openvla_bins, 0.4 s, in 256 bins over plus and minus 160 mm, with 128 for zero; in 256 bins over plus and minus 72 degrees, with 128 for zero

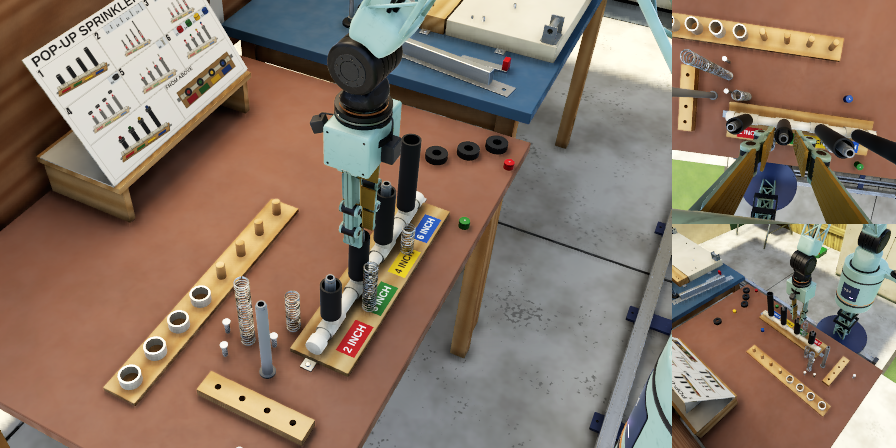R 42 2 1342, 0 72 69, 47 -61 64, 39. Camera 1109, 0 -72 -69

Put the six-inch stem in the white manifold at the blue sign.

128 122 122 128 128 128 56
